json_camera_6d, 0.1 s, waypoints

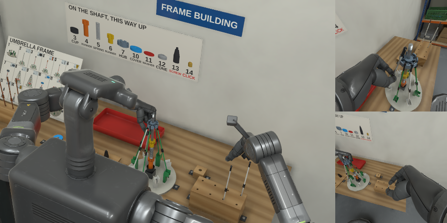R 190 130 1304, -48 52 70, 51 -48 71, 5, tips 15 33 124, 15 61 126, 6 43 74, -10 40 66, -22 39 60. L -69 75 1654, 15 98 16, -90 20 -38, 0, tips 15 -36 125, 17 -51 125, 6 -45 64, -10 -43 57, -22 -41 52. Base. Camera 1247, 6 -80 -59
{"right": {"position": [0.190, 0.130, 1.304], "rotation": [-0.710, -0.703, 0.035, 0.514, -0.483, 0.709], "gripper": 0.005, "thumb": [0.015, 0.033, 0.124], "index": [0.015, 0.061, 0.126], "middle": [0.006, 0.043, 0.074], "ring": [-0.010, 0.040, 0.066], "little": [-0.022, 0.039, 0.060]}, "left": {"position": [-0.069, 0.075, 1.654], "rotation": [0.403, 0.092, -0.911, -0.903, 0.201, -0.379], "gripper": 0.000, "thumb": [0.015, -0.036, 0.125], "index": [0.017, -0.051, 0.125], "middle": [0.006, -0.045, 0.064], "ring": [-0.010, -0.043, 0.057], "little": [-0.022, -0.041, 0.052]}, "base": [0.000, 0.000, 0.000]}

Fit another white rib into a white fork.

{"right": {"position": [0.190, 0.130, 1.304], "rotation": [-0.714, -0.700, 0.035, 0.511, -0.487, 0.708], "gripper": 0.005, "thumb": [0.015, 0.033, 0.124], "index": [0.015, 0.061, 0.126], "middle": [0.006, 0.043, 0.074], "ring": [-0.010, 0.039, 0.065], "little": [-0.021, 0.039, 0.059]}, "left": {"position": [-0.068, 0.078, 1.656], "rotation": [0.401, 0.105, -0.910, -0.904, 0.207, -0.374], "gripper": 0.000, "thumb": [0.016, -0.045, 0.122], "index": [0.017, -0.049, 0.123], "middle": [0.006, -0.045, 0.064], "ring": [-0.011, -0.042, 0.058], "little": [-0.021, -0.041, 0.052]}, "base": [0.000, 0.000, 0.001]}
